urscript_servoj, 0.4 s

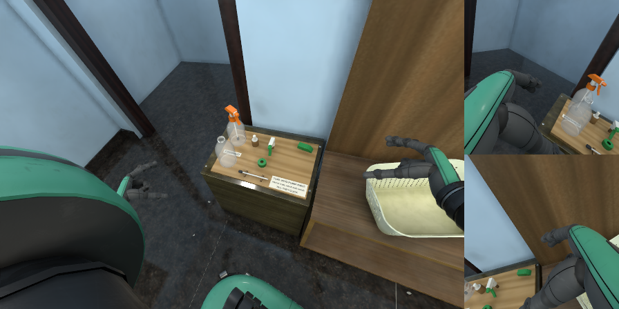R joints 27 34 -31 112 33 -34 70, 570 -36 714, 18 84 -52, 98 -19 2, 96, tips 15 -12 123, 23 106 124, 6 106 125, -10 40 66, -21 39 60. L joints -50 12 38 111 -11 24 113, 275 481 646, 80 -36 -48, -50 -84 -20, 96, tips 15 12 123, 23 -106 124, 6 -106 125, -10 -40 67, -21 -39 60. Torso joints 114. Base. Head 35 38. Camera 200 44 1134, 42 45 -79, 54 -82 -18
servoj([0.4762, 0.5857, -0.5410, 1.9497, 0.5682, -0.5901, 1.2247]) # right
rq_move(0) # right
set_thumb([0.015, -0.012, 0.123]) # right
set_index([0.023, 0.106, 0.124]) # right
set_middle([0.006, 0.106, 0.125]) # right
set_ring([-0.010, 0.040, 0.066]) # right
set_little([-0.021, 0.039, 0.060]) # right
servoj([-0.8645, 0.2110, 0.6663, 1.9424, -0.1986, 0.4222, 1.9663]) # left
rq_move(0) # left
set_thumb([0.015, 0.012, 0.123]) # left
set_index([0.023, -0.106, 0.124]) # left
set_middle([0.006, -0.106, 0.125]) # left
set_ring([-0.010, -0.040, 0.067]) # left
set_little([-0.021, -0.039, 0.060]) # left
set_torso([0.114])
set_base([0.000, 0.000, 0.0000])
set_head([0.6076, 0.6703])

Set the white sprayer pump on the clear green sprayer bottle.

servoj([0.4768, 0.5813, -0.5423, 1.9496, 0.5625, -0.5935, 1.2256]) # right
set_middle([0.005, 0.106, 0.125]) # right
set_little([-0.021, 0.040, 0.061]) # right
servoj([-0.8619, 0.2144, 0.6659, 1.9359, -0.1977, 0.4249, 1.9677]) # left
set_ring([-0.010, -0.041, 0.066]) # left
set_little([-0.021, -0.040, 0.061]) # left
set_base([0.006, 0.074, 0.0511])
